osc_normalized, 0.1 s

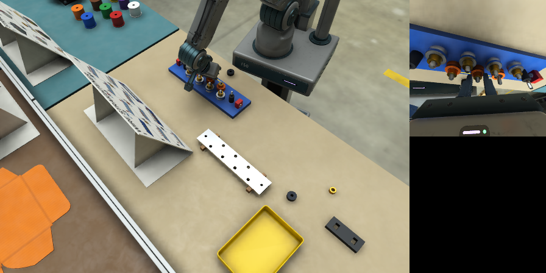R 345 -128 50, -50 -5 -86, 11 -99 -1, 25. Base. Camera 1035 323 883, -45 -32 -83, -53 85 -4

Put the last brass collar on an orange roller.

[0.005, 0.006, 0.064, 0.000, 0.000, 0.000, 0.41, 0.000, 0.000, 0.000]
